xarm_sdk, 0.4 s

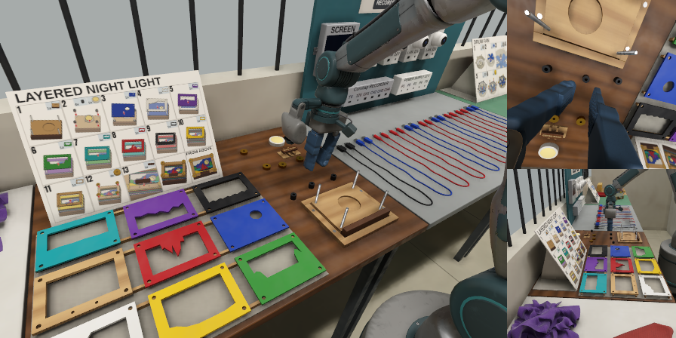R 504 91 76, -4 10 -99, -29 95 11, 28. Base. Camera -65 399 503, 78 -21 -59, -22 -97 5
arm.set_servo_cartesian([503.5, 90.6, 75.7, 173.9, -0.6, -163.0])
arm.set_gripper_position(260)
base.move(0.0, 0.0, 0.0)

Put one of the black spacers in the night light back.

arm.set_servo_cartesian([503.9, 89.6, 57.6, 174.0, -0.6, -163.0])
base.move(-0.2, -0.1, 0.0)
